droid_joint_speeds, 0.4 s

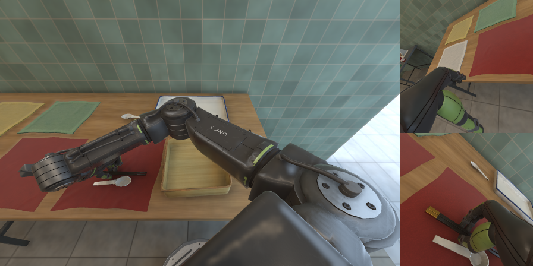R joints 84 -4 -97 81 53 -103 120, 493 62 18, 2 -1 -100, 81 -58 2, 11, tips 15 32 124, 24 57 125, 6 58 125, -10 43 56, -22 42 51. L joints 45 63 -10 88 63 -88 3, 507 497 159, 0 1 -100, -100 -1 0, 96, tips 15 12 123, 21 -106 124, 4 -106 125, -13 -107 122, -28 -104 102. Torso joints 347. Base. Head -36 46. Camera 88 -43 497, 57 -41 -72, -58 -81 0

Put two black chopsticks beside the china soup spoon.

[0.00, 0.00, 0.00, -0.01, 0.00, 0.00, -0.01, 0.79, -0.002, -0.027, 0.005, 0.002, 0.018, 0.003, 0.001, 0.020, 0.004, 0.000, 0.000, 0.000, 0.000, 0.000, 0.000, 0.00, 0.00, 0.00, 0.00, 0.00, 0.00, 0.00, 0.00, 0.000, 0.000, 0.000, 0.000, 0.000, 0.000, 0.000, 0.000, 0.000, 0.000, 0.000, 0.000, 0.000, 0.000, 0.000, 0.000, 0.000, 0.000, 0.000, 0.00, 0.00]
